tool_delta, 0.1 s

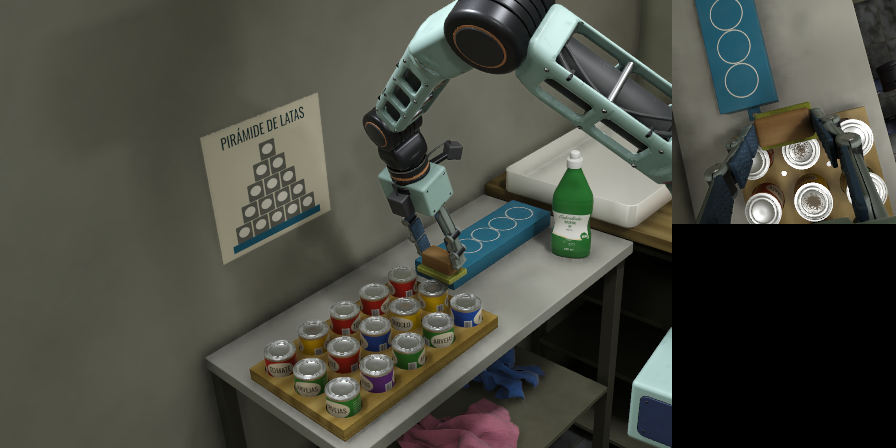R 110 686 1176, 24 94 24, 70 1 -72, 63. Camera 795, -4 47 88, 100 9 0

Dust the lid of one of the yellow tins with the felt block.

R484511503499500500487
